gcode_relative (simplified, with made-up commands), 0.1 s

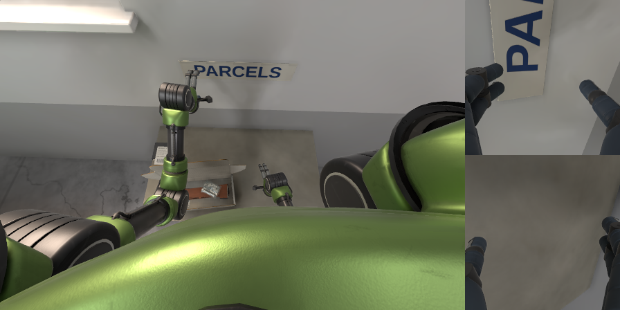R 268 -223 887, 57 -3 -82, 82 -4 57, 126, tips 0 -75 145, 12 74 147, -12 74 147. L 622 30 1264, 89 -26 -38, -37 8 -93, 87, tips 0 52 146, 12 -52 147, -12 -52 147. Base. Head -12 69. Camera 87 -12 1814, 35 -7 -93, -20 -98 0

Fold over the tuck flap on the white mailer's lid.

T1 G91 G1 X0.5 Y-0.6 Z-0.3
T2 G91 G1 X0.8 Y-0.9 Z-0.4 A0.0 B0.0 C0.0 S87.8
M100 (base) -2.3 1.8 0.0
